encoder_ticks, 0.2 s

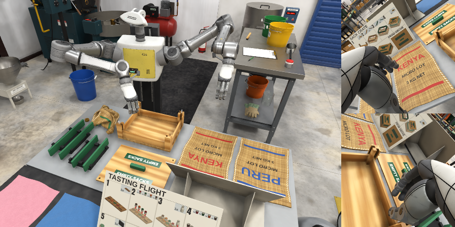R joints 103 44 -89 125 60 -63 84, 592 59 181, 0 0 -100, 87 50 0, 22, tips 15 32 134, 25 69 135, 6 70 135, -11 70 131. L joints 54 131 -51 125 117 -43 7, 481 527 273, 0 -1 -100, -99 16 0, 104, tips 9 10 133, 25 -112 135, 6 -113 135, -11 -113 131. Torso joints 616. Base. Camera 1584 356 918, -80 -7 -60, -11 99 2
3225,2552,1036,3472,2736,1329,3008,22,15,32,134,25,69,135,6,70,135,-11,70,131,2661,3540,1470,3472,3381,1557,2122,104,9,10,133,25,-112,135,6,-113,135,-11,-113,131,616,0,0,2048

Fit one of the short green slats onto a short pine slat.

3213,2606,1029,3425,2790,1440,2816,22,15,32,134,25,69,135,6,70,135,-11,71,132,2661,3540,1467,3473,3380,1560,2121,104,9,10,133,25,-112,135,6,-113,135,-11,-113,131,617,0,0,2048
